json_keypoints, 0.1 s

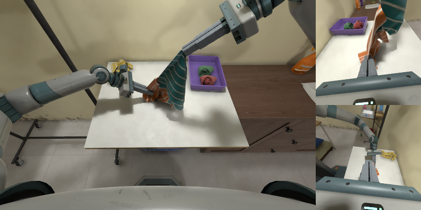R 504 -91 1188, 3 75 -66, 100 -4 0, 2. L 584 37 885, 14 -78 -61, -99 -17 0, 2. Base. Head 0 56. Camera 127 0 1447, 56 0 -83, 0 -100 0
{"right": {"points": [500.4, -181.3, 1266.6, 492.9, -90.4, 1187.8, 514.7, -91.3, 1187.7]}, "left": {"points": [568.1, 130.0, 958.7, 573.5, 34.8, 885.0, 595.4, 38.5, 885.1]}, "base": [0.0, 0.0, 0.000], "head": [0.000, 0.977]}

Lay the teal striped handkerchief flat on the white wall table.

{"right": {"points": [498.7, -186.0, 1273.8, 492.1, -93.8, 1196.7, 512.1, -94.6, 1196.7]}, "left": {"points": [568.4, 131.3, 954.9, 573.4, 36.4, 880.8, 595.8, 40.3, 880.8]}, "head": [0.001, 0.977]}
